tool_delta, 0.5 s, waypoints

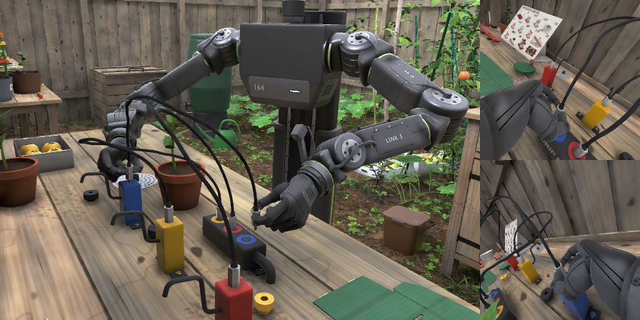R -208 288 775, 67 42 -62, -65 -9 -76, 1, tips 15 30 89, 16 49 91, 6 38 53, -9 37 47, -19 36 43. L 23 303 626, -87 49 3, 1 -6 100, 2, tips 15 -28 90, 15 -49 91, 6 -37 53, -9 -36 47, -18 -35 43. Base. Camera 391, 1 31 95, 100 -2 0

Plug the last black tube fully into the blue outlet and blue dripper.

R496501502501499501499t501519489i504481486m500500500r500499499l500500500 L500500500500500500498t500492496i502509495m500500500r500500500l501501500 B500500500
